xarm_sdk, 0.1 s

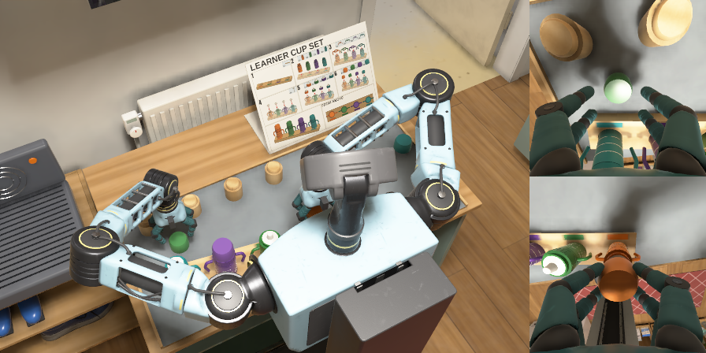R 279 -86 198, 0 0 -100, -17 -99 0, 35, tips 19 -24 130, 19 27 131, -19 26 131, -19 -26 131. L 465 244 88, 0 0 -100, -17 -99 0, 60, tips 19 38 131, 19 -39 131, -19 -38 131, -19 38 131. Base. Camera -359 343 1403, 54 -25 -81, -45 -89 -3
right.set_servo_cartesian([278.5, -85.6, 198.4, 179.9, 0.1, -9.6])
right.set_gripper_position(268)
right.move_thumb(19.4, -24.4, 129.8)
right.move_index(18.6, 27.0, 131.0)
right.move_middle(-18.6, 26.4, 130.9)
right.move_ring(-18.6, -26.0, 130.6)
left.set_servo_cartesian([465.3, 244.3, 88.4, 179.7, 0.0, -9.8])
left.set_gripper_position(459)
left.move_thumb(18.7, 37.9, 130.8)
left.move_index(18.6, -38.7, 130.6)
left.move_middle(-18.6, -38.0, 130.6)
left.move_ring(-18.6, 38.1, 130.7)
base.move(0.0, 0.0, 0.0)

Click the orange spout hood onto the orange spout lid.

right.set_servo_cartesian([278.5, -85.3, 176.4, 179.9, 0.1, -9.5])
right.set_gripper_position(154)
right.move_thumb(18.7, 1.9, 118.6)
right.move_index(18.6, -15.1, 108.5)
right.move_middle(-18.6, -15.3, 108.5)
right.move_ring(-18.6, 14.5, 109.6)
left.set_servo_cartesian([465.4, 244.4, 88.2, 179.7, 0.0, -9.8])
left.move_thumb(18.8, 38.7, 130.6)
left.move_index(18.6, -38.5, 130.6)
left.move_middle(-18.6, -37.7, 130.6)
left.move_ring(-18.6, 38.2, 130.8)
base.move(0.0, 0.1, 0.0)
